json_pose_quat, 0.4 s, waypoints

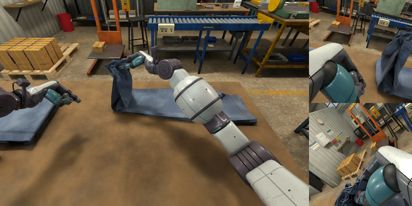R 882 155 235, 0 96 -28, 100 0 0, 5, tips 18 39 153, 31 62 155, 8 67 157. L 697 339 160, 20 -65 -73, -95 -30 0, 0, tips 30 -55 100, 26 -60 154, 9 -54 93. Base. Head 0 43. Camera 221 0 591, 73 0 -68, 0 -100 0
{"right": {"position": [0.882, 0.155, 0.235], "rotation": [0.426, -0.565, -0.564, -0.425], "gripper": 0.005, "thumb": [0.018, 0.039, 0.153], "index": [0.031, 0.062, 0.155], "middle": [0.008, 0.067, 0.157]}, "left": {"position": [0.697, 0.339, 0.160], "rotation": [0.217, 0.751, -0.550, 0.294], "gripper": 0.000, "thumb": [0.030, -0.055, 0.100], "index": [0.026, -0.060, 0.154], "middle": [0.009, -0.054, 0.093]}, "base": [0.000, 0.000, 0.000], "head": [-0.001, 0.750]}

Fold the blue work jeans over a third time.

{"right": {"position": [0.880, 0.110, 0.207], "gripper": 0.000, "thumb": [0.026, 0.078, 0.137], "index": [0.028, 0.036, 0.142], "middle": [0.007, 0.049, 0.147]}, "left": {"index": [0.026, -0.059, 0.154], "middle": [0.009, -0.055, 0.093]}}
